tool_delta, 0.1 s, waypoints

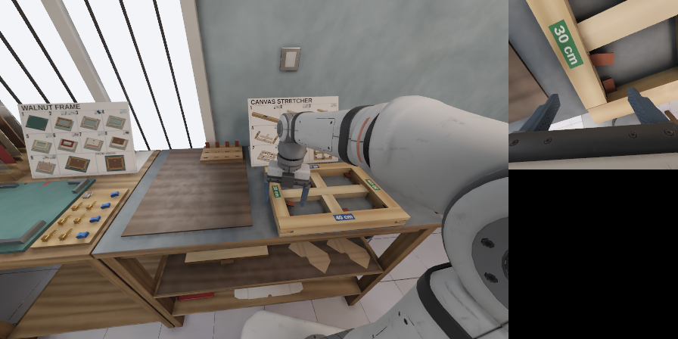R 93 386 364, -2 99 -11, 98 0 -19, 98. Base. Camera 461, 0 60 80, 100 0 0

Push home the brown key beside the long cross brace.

R498491501499508476500 B499500500
